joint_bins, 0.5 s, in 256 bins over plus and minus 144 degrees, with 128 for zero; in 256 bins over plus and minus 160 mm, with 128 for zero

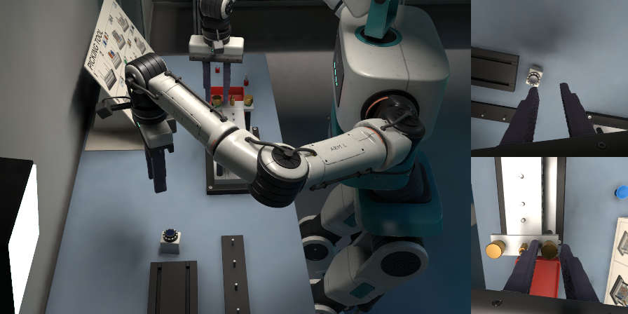R joints 121 23 -110 99 117 -80 158, 432 -78 147, 0 0 -100, 100 0 0, 34. L joints 105 44 -88 81 99 -104 -115, 519 280 180, 0 0 -100, 46 -89 0, 34. Torso joints 329. Base. Camera 301 1118 981, 5 -76 -65, -100 -8 2

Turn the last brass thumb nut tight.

125 129 132 128 125 126 102 67 128 128 128 128 128 128 128 67 128 128 128 128
